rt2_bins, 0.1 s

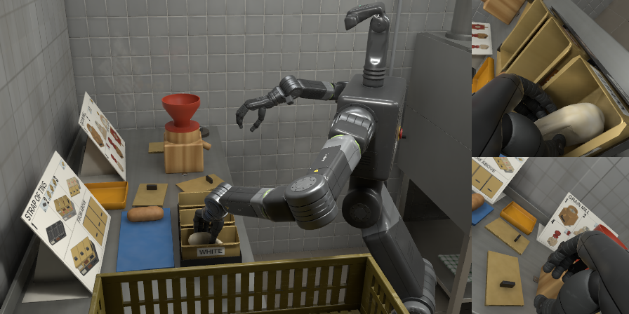R 451 -176 241, 32 17 -93, 82 45 36, 30, tips 15 25 124, 21 70 125, 4 69 125, -12 70 121, -27 72 109. L 368 355 76, 17 9 -98, -51 86 0, 26, tips 16 -29 123, 21 -72 125, 4 -67 124, -13 -72 122, -27 -75 110. Base. Camera -157 1485 900, 33 -85 -41, -93 -37 1

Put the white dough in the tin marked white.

0 128 128 128 128 128 128 176 128 128 128 128 128 128 128 128 128 128 128 128 128 128 128 128 128 135 128 128 128 74 128 128 128 128 128 128 128 126 128 128 128 128 128 128 128 128 128 128
